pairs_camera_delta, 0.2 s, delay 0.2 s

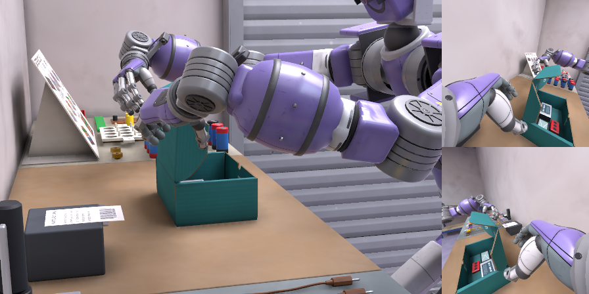R -153 -90 1387, 49 81 -33, -51 -4 -86, 60, tips 15 10 124, 21 84 126, 4 85 126, -13 85 122. L -64 -19 1049, 18 57 80, 85 31 -42, 60, tips 15 -9 125, 21 -84 126, 4 -84 125, -12 -84 122. Base. Camera 1197, -1 -98 -21

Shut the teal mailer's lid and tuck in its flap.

R: position x=+1 y=+1 z=-1 rotation rx=+0.0 ry=+0.0 rz=+0.3 grip=+1 thumb thumb_x=+0 thumb_y=+0 thumb_z=+0 index index_x=+0 index_y=+0 index_z=+0 middle middle_x=+0 middle_y=+0 middle_z=+0 ring ring_x=+0 ring_y=+1 ring_z=+0 | L: position x=-1 y=+1 z=+3 rotation rx=-0.1 ry=+0.0 rz=+0.0 grip=+1 thumb thumb_x=+0 thumb_y=+0 thumb_z=+0 index index_x=+0 index_y=+0 index_z=+0 middle middle_x=+0 middle_y=+0 middle_z=+0 ring ring_x=+0 ring_y=+0 ring_z=+0 | base forward=+0 left=+0 turn_left=+0.0
